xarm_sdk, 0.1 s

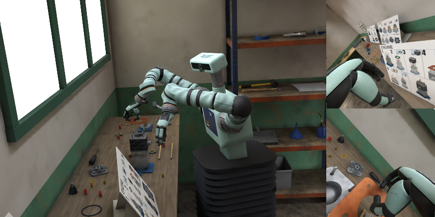R 500 -149 251, 0 0 -100, 96 -26 0, 10, tips 14 24 91, 14 55 92, 6 38 52. L 448 404 331, 8 2 -100, -49 -87 -6, 40, tips 13 -13 105, 18 -66 105, 4 -66 105. Base. Camera 711 1808 886, -19 -94 -28, -97 21 -7
right.set_servo_cartesian([500.0, -148.7, 250.9, -180.0, -0.1, 74.7])
right.set_gripper_position(105)
right.move_thumb(13.8, 23.7, 90.9)
right.move_index(14.5, 54.9, 91.6)
right.move_middle(5.6, 37.7, 52.5)
left.set_servo_cartesian([447.8, 404.2, 331.4, -176.5, -3.5, -29.9])
left.set_gripper_position(426)
left.move_thumb(12.8, -12.8, 104.5)
left.move_index(17.8, -65.8, 105.3)
left.move_middle(3.7, -65.6, 105.1)
base.move(0.0, 0.0, 0.0)

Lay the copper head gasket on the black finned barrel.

right.set_servo_cartesian([500.4, -147.4, 250.8, -179.9, -0.1, 74.7])
right.set_gripper_position(0)
right.move_thumb(13.8, 33.5, 86.0)
right.move_index(15.5, 46.4, 87.9)
right.move_middle(5.6, 37.7, 52.4)
left.set_servo_cartesian([447.8, 404.0, 331.4, -176.4, -3.4, -29.9])
left.set_gripper_position(423)
left.move_thumb(12.8, -12.2, 104.5)
left.move_index(17.8, -65.7, 105.3)
left.move_middle(3.9, -65.6, 105.1)
base.move(0.0, 0.1, 0.0)
